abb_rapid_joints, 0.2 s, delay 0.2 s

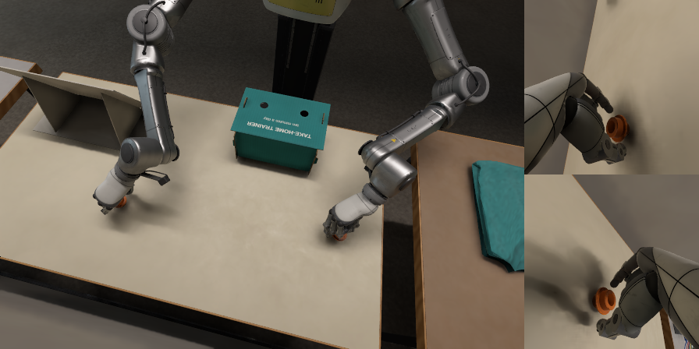R joints 65 30 -84 49 35 -63 63, 841 -329 32, -8 -43 -90, 96 -27 4, 37, tips 12 13 134, 16 87 135, 6 47 80, -11 43 71. L joints 32 54 -43 96 52 -43 -19, 707 329 32, 32 19 -93, -58 81 -4, 36, tips 13 -15 133, 17 -86 136, 7 -47 80, -10 -43 71. Torso joints 729. Base. Camera 989 161 797, -44 -13 -89, -33 94 3
T_ROB_R: MoveAbsJ [65.2,30.4,-83.6,49.2,34.7,-63.5,63.3], vmax, fine, tool0;
T_ROB_R: g_MoveTo 37.4;
T_ROB_R: Set_thumb [12.5,13.1,133.8];
T_ROB_R: Set_index [16.3,86.8,135.5];
T_ROB_R: Set_middle [6.2,46.6,79.7];
T_ROB_R: Set_ring [-10.8,43.4,71.1];
T_ROB_L: MoveAbsJ [31.9,53.8,-43.0,96.2,51.6,-42.6,-19.0], vmax, fine, tool0;
T_ROB_L: g_MoveTo 35.8;
T_ROB_L: Set_thumb [12.7,-14.7,133.5];
T_ROB_L: Set_index [16.6,-86.5,135.7];
T_ROB_L: Set_middle [6.6,-46.8,79.7];
T_ROB_L: Set_ring [-10.5,-43.2,70.6];
Set_torso [729.1];
Set_base [0.0,0.0,0.0];

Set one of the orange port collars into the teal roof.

T_ROB_R: g_MoveTo 33.3;
T_ROB_R: Set_thumb [12.6,15.7,133.8];
T_ROB_R: Set_index [16.8,82.1,135.5];
T_ROB_R: Set_middle [6.2,47.2,79.3];
T_ROB_R: Set_ring [-10.8,43.4,72.0];
T_ROB_L: g_MoveTo 30.8;
T_ROB_L: Set_thumb [13.5,-18.1,133.9];
T_ROB_L: Set_index [16.2,-79.9,135.4];
T_ROB_L: Set_middle [6.6,-46.9,80.7];
T_ROB_L: Set_ring [-10.5,-43.2,72.0];
